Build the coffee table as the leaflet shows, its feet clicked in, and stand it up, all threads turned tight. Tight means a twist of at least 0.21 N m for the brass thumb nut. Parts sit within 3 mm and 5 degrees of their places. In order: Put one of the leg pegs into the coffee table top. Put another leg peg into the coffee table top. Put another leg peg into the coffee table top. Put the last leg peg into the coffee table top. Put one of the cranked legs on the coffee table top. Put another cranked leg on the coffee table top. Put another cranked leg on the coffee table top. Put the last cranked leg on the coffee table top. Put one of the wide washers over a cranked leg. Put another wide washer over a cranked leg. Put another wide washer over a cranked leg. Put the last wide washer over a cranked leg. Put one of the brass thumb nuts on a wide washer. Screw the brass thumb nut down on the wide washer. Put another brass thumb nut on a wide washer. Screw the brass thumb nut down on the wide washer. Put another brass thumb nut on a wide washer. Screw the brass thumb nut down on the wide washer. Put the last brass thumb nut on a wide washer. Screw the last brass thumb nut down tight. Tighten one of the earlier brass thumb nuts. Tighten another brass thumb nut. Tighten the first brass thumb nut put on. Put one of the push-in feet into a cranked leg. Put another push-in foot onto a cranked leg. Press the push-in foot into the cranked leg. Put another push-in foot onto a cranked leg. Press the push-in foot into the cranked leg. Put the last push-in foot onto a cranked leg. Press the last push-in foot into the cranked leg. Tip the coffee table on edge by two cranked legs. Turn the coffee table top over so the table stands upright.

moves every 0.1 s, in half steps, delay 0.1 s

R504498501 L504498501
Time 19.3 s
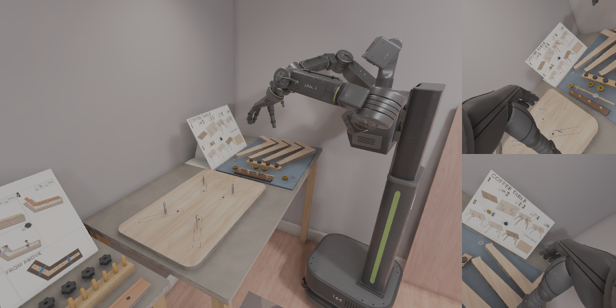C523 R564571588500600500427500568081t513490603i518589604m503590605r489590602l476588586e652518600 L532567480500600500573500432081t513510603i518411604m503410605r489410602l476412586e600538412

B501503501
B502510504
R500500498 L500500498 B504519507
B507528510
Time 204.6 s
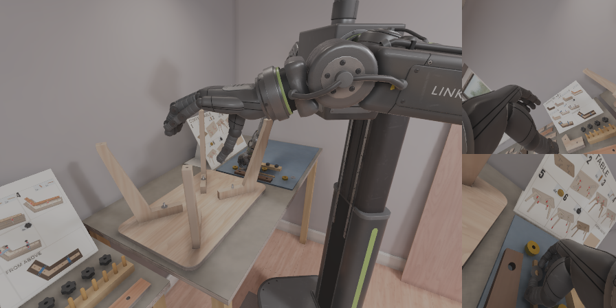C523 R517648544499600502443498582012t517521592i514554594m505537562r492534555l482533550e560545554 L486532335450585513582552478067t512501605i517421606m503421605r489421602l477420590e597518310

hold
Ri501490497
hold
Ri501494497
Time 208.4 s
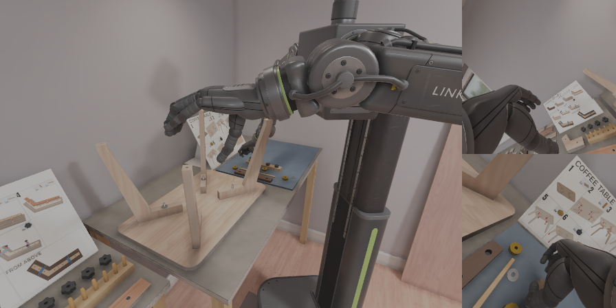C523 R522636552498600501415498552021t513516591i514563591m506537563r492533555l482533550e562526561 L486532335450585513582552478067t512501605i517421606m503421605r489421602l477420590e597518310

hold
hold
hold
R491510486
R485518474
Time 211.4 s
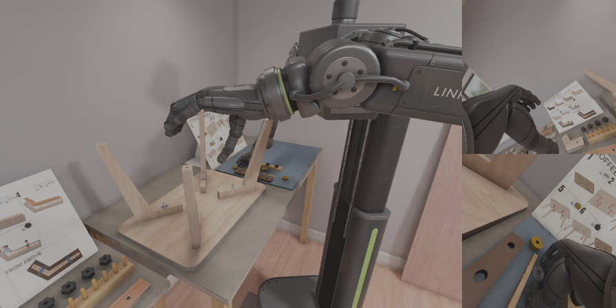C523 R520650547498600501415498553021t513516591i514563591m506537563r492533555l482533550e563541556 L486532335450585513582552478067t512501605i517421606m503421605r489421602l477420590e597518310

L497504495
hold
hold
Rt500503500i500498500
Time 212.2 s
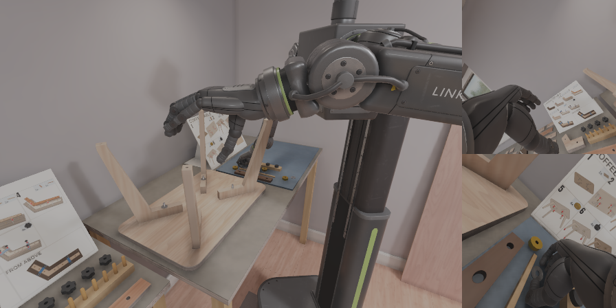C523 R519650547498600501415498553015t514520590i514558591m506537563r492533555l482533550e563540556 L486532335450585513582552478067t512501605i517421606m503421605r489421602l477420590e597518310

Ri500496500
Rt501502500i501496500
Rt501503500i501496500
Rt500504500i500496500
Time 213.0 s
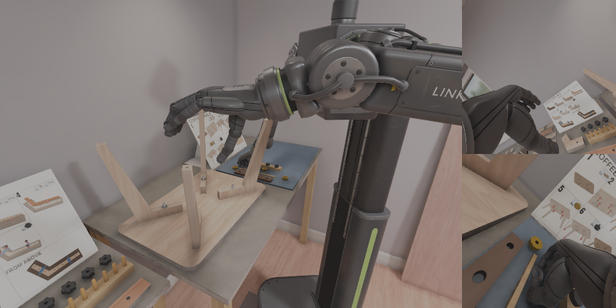C523 R519650547498600501415498553010t514522591i515553592m506537562r492534555l482533550e563540556 L486532335450585513582552478067t512501605i517421606m503421605r489421602l477420590e597518310

R497504497t500505498i501495498m500500497l501500498
Rr500500498l500500498
R497504497m500500497r500500498l500500498
Rr500500498l500500498
hold
Rm500500498r500501498l500500498
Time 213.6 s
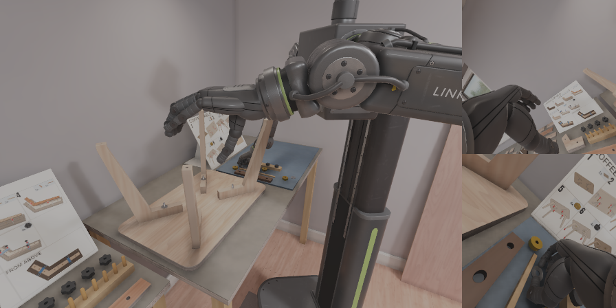C523 R520650547498600501415498553010t514523591i515553592m506537556r492534549l482533545e563541556 L486532335450585513582552478067t512501605i517421606m503421605r489421602l477420590e597518310

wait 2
R497484497
R497466497m500500499r499501499l500501499
R490442492500500498500
R478432479497498495500
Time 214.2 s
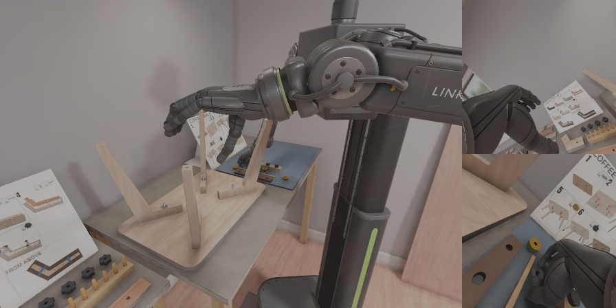C523 R519646547498600501415498553010t514523591i515553592m506537555r492535548l482534544e563536558 L486532335450585513582552478067t512501605i517421606m503421605r489421602l477420590e597518310

R449434450492494490500
R421444420487490485500
R403452399484488480500
R397456388482486478500
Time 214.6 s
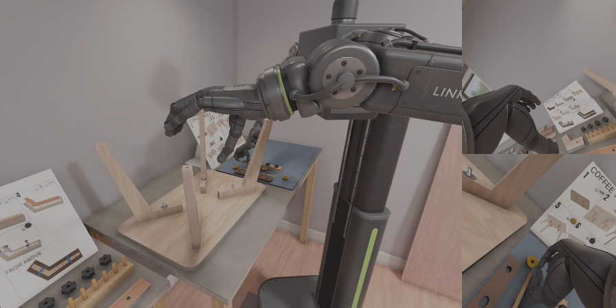C523 R513636540503600497414504550009t514523591i515553592m506537554r491535548l482534544e560531560 L487532335449585513582552478067t512501605i517421606m503421605r489421602l477420590e597518310

R398454386482486480500
R403454383481486482500
R407452380481486482500
R412452377481484484500e442526473
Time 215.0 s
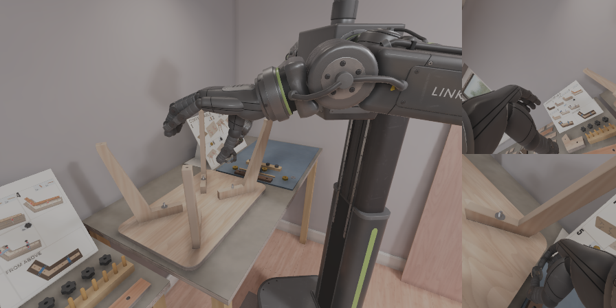C523 R496628521516598488412519542009t514523591i515553592m506537554r491535548l482534544e553537556 L486532335450585513582552478067t512501605i517421606m503421605r489421602l477420590e597518310

R417450374481484486500
R423450373482484488500
R430450368484484490500
R437450366485484493500
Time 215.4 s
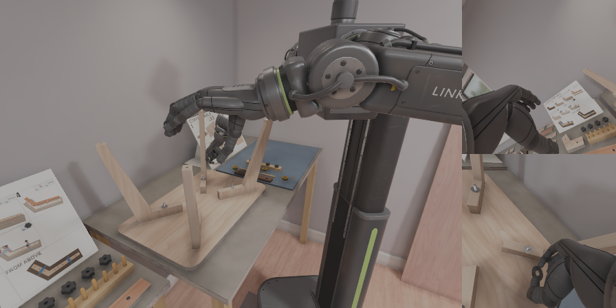C523 R482619500526594479410532531009t514523591i515553592m506537554r491535548l482534544e540544549 L486532335450585513582552478067t512501605i517421606m503421605r489421602l477420590e597518310

R444452363487484495500
R448452360488482497500
R455456355490480500500e435508441
R462460353491478504500e431496440
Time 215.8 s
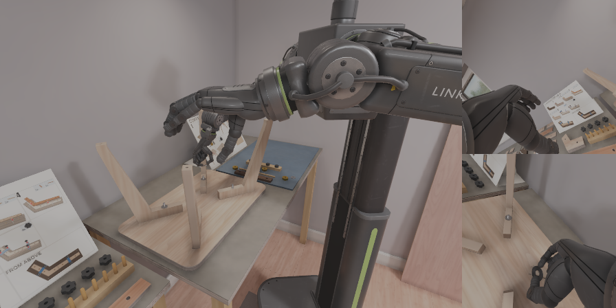C523 R473610476532591475409537520009t514523591i515553592m506537554r491535548l482534544e528551537 L486532335450585513582552478067t512501605i517421606m503421605r489421602l477420590e597518310

R471470350494476509500e432490436
R478482348497472516500e437488431
R487506350503466525500e451500426
R496534358507458532500
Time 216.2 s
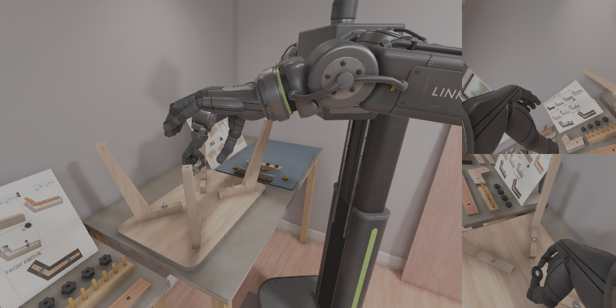C523 R467604448531592477405532503009t514523591i515553592m506537554r491535548l482534544e511551518 L486532335450585513582552478067t512501605i517421606m503421605r489421602l477420590e598518310

R504568384514454540500
R508596414519454543500
R512614445522458542500
R511620468521464537500
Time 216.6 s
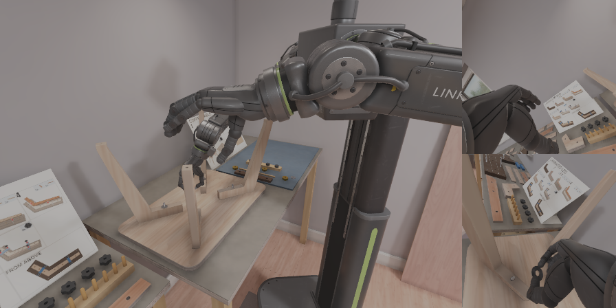C523 R467615429513599492403511479009t514523591i515553592m506537554r491535548l482534544e510557504 L486532335450585513582552478067t512501605i517421606m503421605r489421602l477420590e598518310

R508602483513476525500
R504580493
R501548496
R498526500
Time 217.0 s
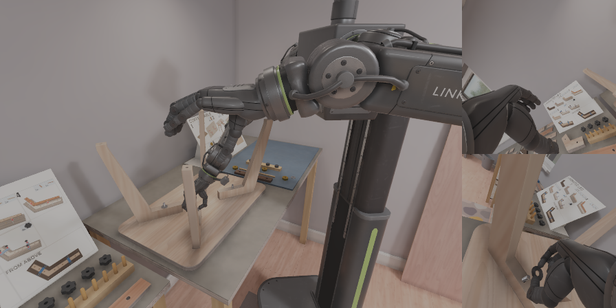C523 R468630427501600500406501467009t514523591i515553592m506537554r491535548l482534544e513562499 L486532335450585513582552478067t512501605i517421606m503421605r489421602l477420590e597518310

hold
hold
hold
hold
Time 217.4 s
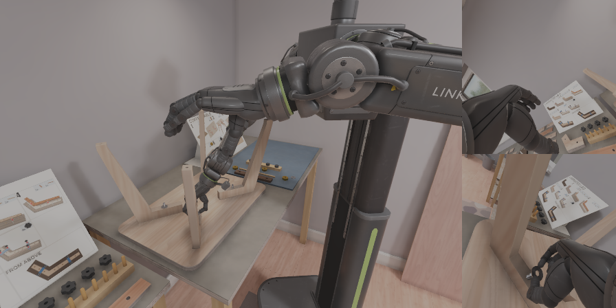C523 R468632427500600500406500466009t514523591i515553592m506537554r491535548l482534544e514563499 L486532335450585513582552478067t512501605i517421606m503421605r489421602l477420590e597518310

hold
hold
R497506497
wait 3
R499508496
R499510494
R499512494
R497512495
R497512497
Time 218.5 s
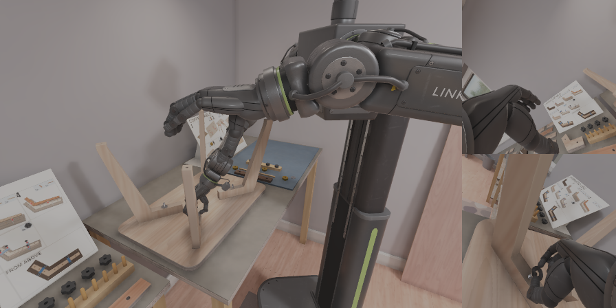C523 R469633426500600500406500466009t514523591i515553592m506537554r491535548l482534544e515564498 L486532335450585513582552478067t512501605i517421606m503421605r489421602l477420590e597518310

R497512497
R497512497
R497512497
hold
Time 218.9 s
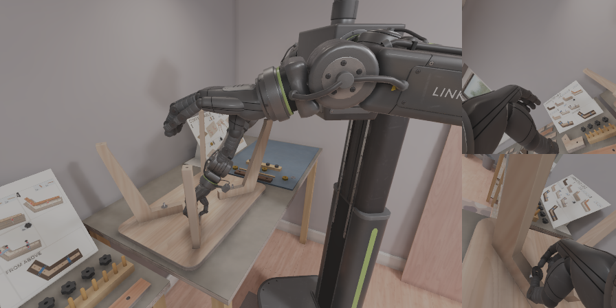C523 R468634426500600500406500466009t514523591i515553592m506537554r491535548l482534544e515564497 L486532335450585513582552478067t512501605i517421606m503421605r489421602l477420590e597518310

hold
hold
R497512497
R497518497
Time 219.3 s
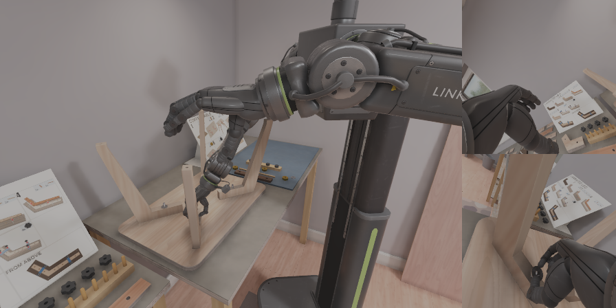C523 R468635426500600500406500466009t514523591i515553592m506537554r491535548l482534544e515564497 L486532335450585513582552478067t512501605i517421606m503421605r489421602l477420590e597518310

R498522498
R498522498
hold
R497510497
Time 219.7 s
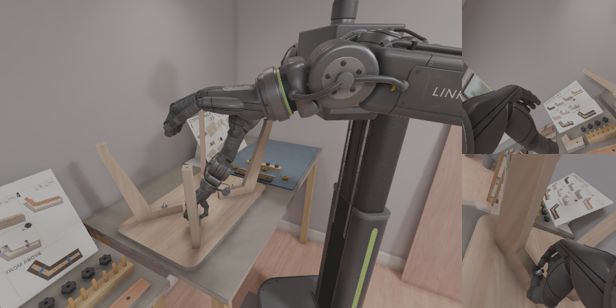C523 R469638426500600500406500466009t514523591i515553592m506537554r491535548l482534544e516565496 L486532335450585513582552478067t512501605i517421606m503421605r489421602l477420590e597518310

hold
hold
Rt500502499i500497499
Rt500500499i500499500
Rt500499500i500501500
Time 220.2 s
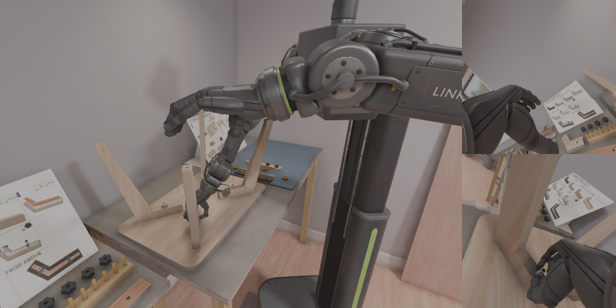C523 R468638426500600500406500466010t514523591i515553592m506537554r491535548l482534544e516565496 L486532335450585513582552478067t512501605i517421606m503421605r489421602l477420590e597518310

Rt500498500i500502500
Rt500497500i500503500
Rt499494501i499507500m500500503r500500502l500500501
Rt499495500i499508500m500500505
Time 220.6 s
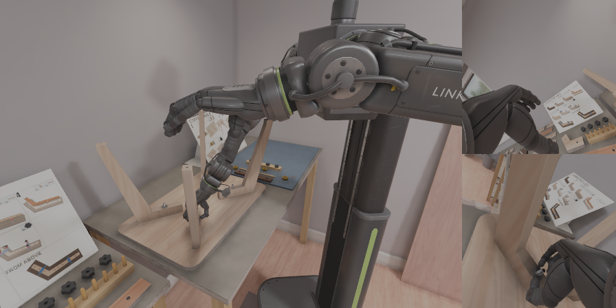C523 R468638426500600500406500466013t514521591i515556592m506537554r491535548l482534544e516565496 L486532335450585513582552478067t512501605i517421606m503421605r489421602l477420590e597518310

Rm500500505r500499505l500499504
Rm500500505r500500503
Rr500500503l500500503
R497496497l500500501
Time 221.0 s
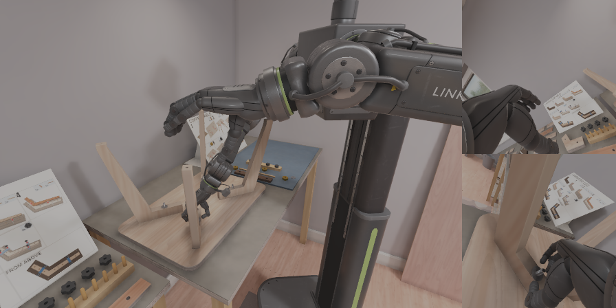C523 R468638426500600500406500466021t513516591i514563592m506537561r491535553l482533548e516565496 L486532335450585513582552478067t512501605i517421606m503421605r489421602l477420590e597518310

R497478497r500500502l500500501
R498456500502498500500
R501436506502496498500l501500501
R513440535501488496500r500499501e490464586
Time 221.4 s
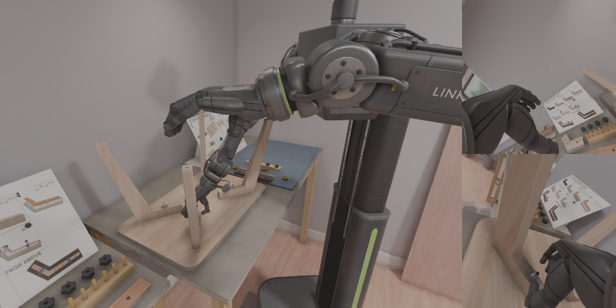C523 R468633426500600500406500466021t513516591i514563592m506537562r491535554l481533549e515564497 L486532335450585513582552478067t512501605i517421606m503421605r489421602l477420590e597518310

R529460576500474492500e500454623
R545484614501462488500l500500501e517442651
R553498634501456486500e529434658
R559504642499454485500l500499501e539424650
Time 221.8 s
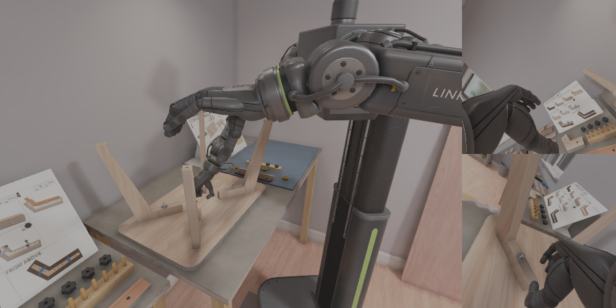C523 R474626440504600501412504452021t513516591i514563592m506537562r492534555l482533550e514558513 L486532335450585513582552478067t512501605i517421606m503421605r489421602l477420590e597518310

R559506642499452485500e544414638
R562508640497452485500e545406624
R564508639497452487500e540400607
R560508628496454489500e532402587
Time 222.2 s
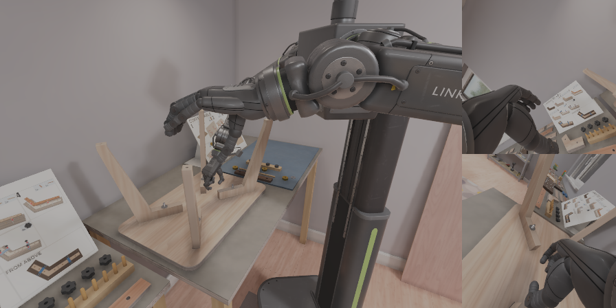C523 R485626464511599503430509429021t513516591i514563592m506537562r492534555l482532550e519545534 L486532335449585513582552478067t512501605i517421606m503421605r489421602l477420590e598518310

R554506608496460491500
R548506588495466493500
R544506579495470493500e496418526
R540508570497472495500e513442527
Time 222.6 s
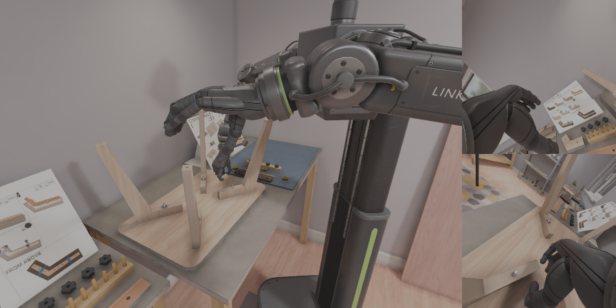C523 R495627483514599503450510414021t513516591i514563592m506537562r492534555l482532550e522531545 L486532335449585513582552478067t512501605i517421606m503421605r489421602l477420590e597518310

R539508566497474497500e552478542
R542508560497474497500
R547506557497472497500
R565508567494462499500
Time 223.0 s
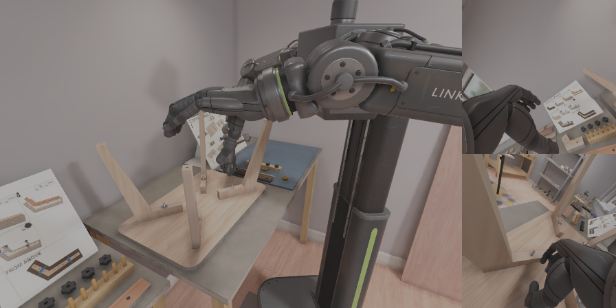C523 R504628496516599503466508406021t513516591i514563592m506537562r492534555l482532550e529527551 L486532335450585513582552478067t512501605i517421606m503421605r489421602l477420590e597518310

R587510578492452500500
R611514583489444502500
R625514576489440504500
R636518564490440506500
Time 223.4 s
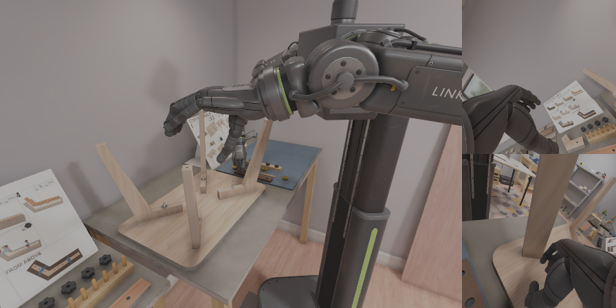C523 R521630510514599502495503400021t513516591i514563592m506537562r492534555l482532550e543527557 L486532335450585513582552478067t512501605i517421606m503421605r489421602l477420590e597518310

R643518549490440506500
R648520536492442509500
R650520524492442509500
R652520514492444510500
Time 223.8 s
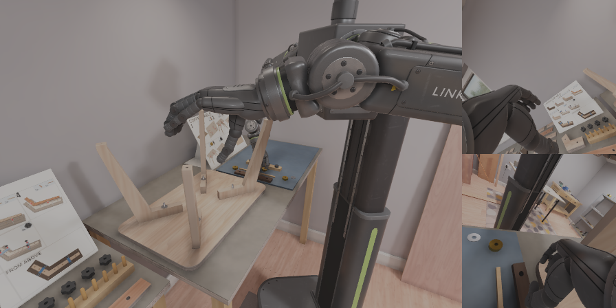C523 R547633517508600501530498405021t513516591i514563592m506537562r492534555l482532550e552525560 L486532335450585513582552478067t512501605i517421606m503421605r489421602l477420590e597518310

R652520508494446509500e527494506
R640528504494452509500e516506501
R621536499496458509500e505522495
R583544495497470505500
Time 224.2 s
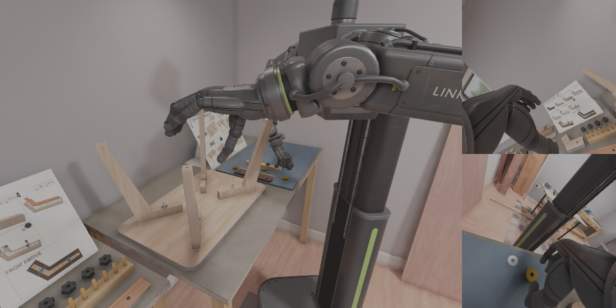C523 R571638519502600498556498417021t513516591i514563592m506537562r492534555l482532550e555526560 L487532335450585513582552478067t512501605i517421606m503421605r489421602l477420590e597518310

R544546495
R515534495
R501518494
R497506493
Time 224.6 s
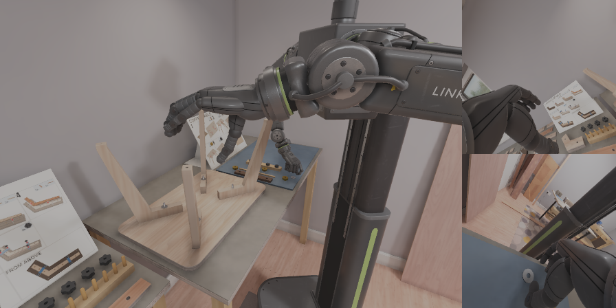C523 R577644519501600498562498422021t513516591i514563592m506537562r492534555l482532550e553531559 L486532335450585513582552478067t512501605i517421606m503421605r489421602l477420590e597518310

hold
hold
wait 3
R497496493
R497494493
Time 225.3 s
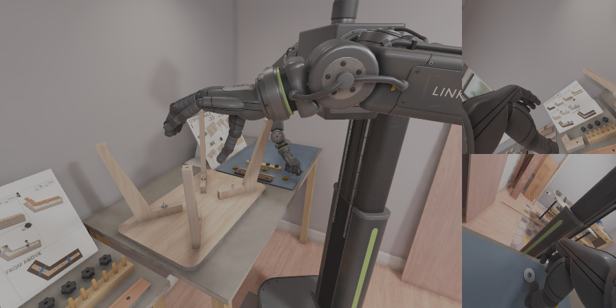C523 R577645519501600498562498422021t513516591i514563592m506537562r492534555l482532550e553532558 L486532335450585513582552478067t512501605i517421606m503421605r489421602l477420590e597518310

hold
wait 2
R497500495
R499504496
R501508496
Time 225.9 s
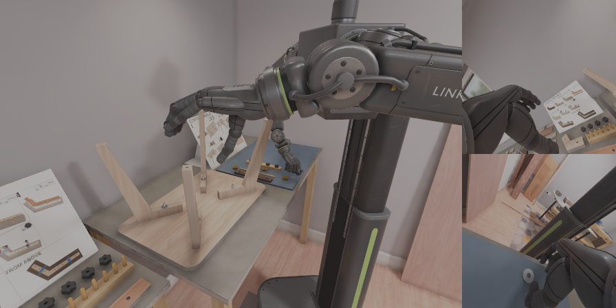C523 R577644519501600498562498422021t513516591i514563592m506537562r492534555l482532550e553532558 L486532335450585513582552478067t512501605i517421606m503421605r489421602l477420590e597518310

R501512496
R499512496
R499512494
R499512496
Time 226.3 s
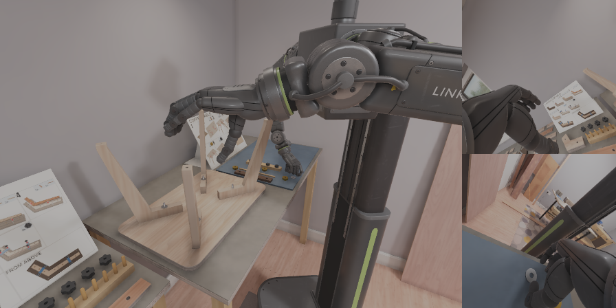C523 R578646519501600498562498422021t513516591i514563592m506537562r492534555l482532550e553533558 L486532335450585513582552478067t512501605i517421606m503421605r489421602l477420590e597518310

R499514496
R497514495
R497514495
R497512493
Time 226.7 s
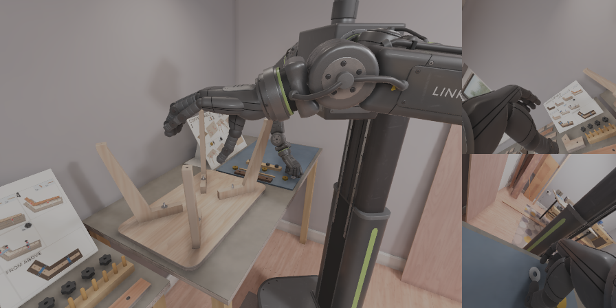C523 R578648519501600498562498422021t513516591i514563592m506537562r492534555l482532550e553536557 L486532335450585513582552478067t512501605i517421606m503421605r489421602l477420590e597518310

R497512493
R497512495
R497498495 L497504493
hold
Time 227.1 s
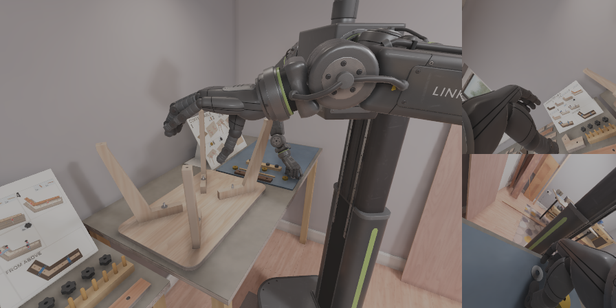C523 R578650519501600498562498422021t513516590i514563591m506537562r492534555l482532550e553537556 L486532335450585513582552478067t512501605i517421606m503421605r489421602l477420590e597518310

hold
hold
hold
Ri499499500
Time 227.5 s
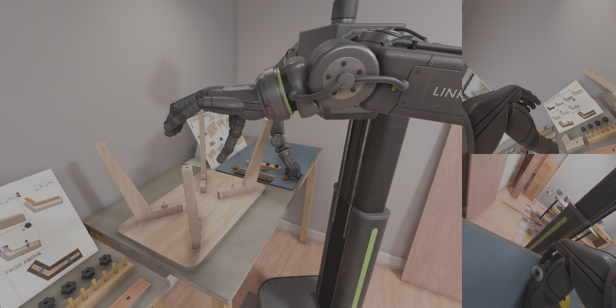C523 R578650519501600498562498422021t513516591i514563592m506537562r492534555l482532550e553537556 L486532335450585513582552478067t512501605i517421606m503421605r489421602l477420590e597518310

Rt501503500i500497500
Rt501505500i501495500
Ri501495500
Ri500495500
Rt500502500i500495500
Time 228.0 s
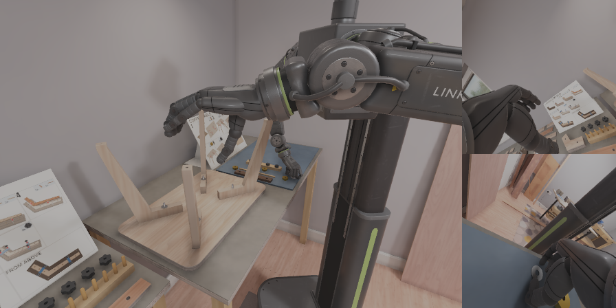C523 R578650519501600498562498422015t514520591i514559592m506537562r492534555l482532550e553537556 L486532335450585513582552478067t512501605i517421606m503421605r489421602l477420590e597518310

Ri500495500
Rt500502500i501495500
Rt501503500i501495500
Rt500500499i500499499
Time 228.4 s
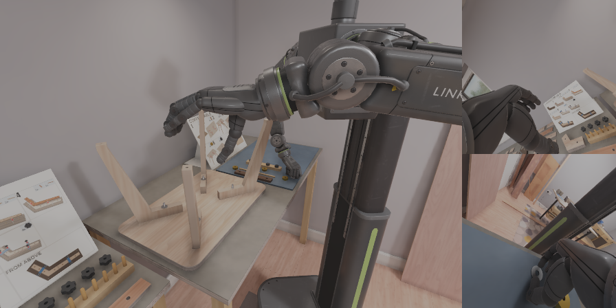C523 R578650519501600498562498422010t514522591i515553592m506537562r492534555l482532550e553537556 L486532335450585513582552478067t512501605i517421606m503421605r489421602l477420590e597518310

Rt500503498i500497498m500500499r500500499l500500499
R497502495t500504498i500496498m500500497r500500497l501500498
Rt500505498i501495498
Rm500500497l501501498
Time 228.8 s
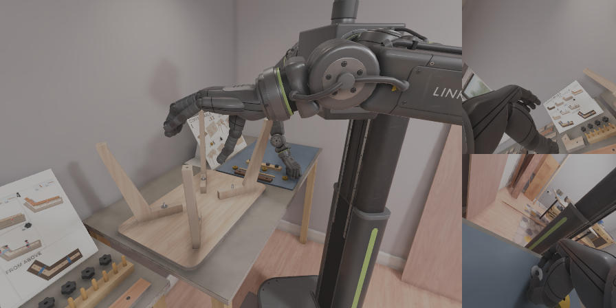C523 R578650519501600498562498422010t514523591i515553592m506537561r492534554l482532549e553537556 L486532335450585513582552478067t512501605i517421606m503421605r489421602l477420590e597518310

Rt500504498m500500497r500500498l501500498
Rr500500498
Rm500500497r500500498l500500498
hold
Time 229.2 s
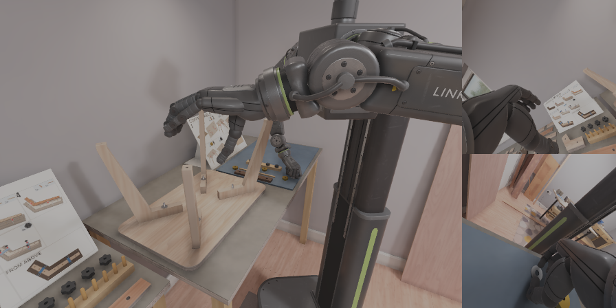C523 R578650519501600498562498422010t514523591i515553592m506537556r492533551l483533546e553537556 L486532335450585513582552478067t512501605i517421606m503421605r489421602l477420590e597518310

Rm500500498r500501498l500501498
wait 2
R497482493
R495464493
R491442494 L497504495
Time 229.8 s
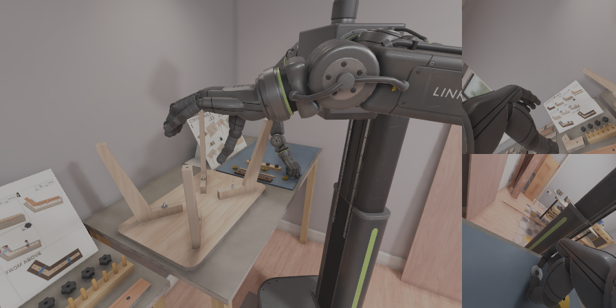C523 R578649519501600498562498422010t514523591i515553592m506537554r492534549l482534545e553536557 L486532335450585513582552478067t512501605i517421606m503421605r489421602l477420590e597518310

R481432494
R442434492502504498500
R402442489503506497500
R372450487503510495500
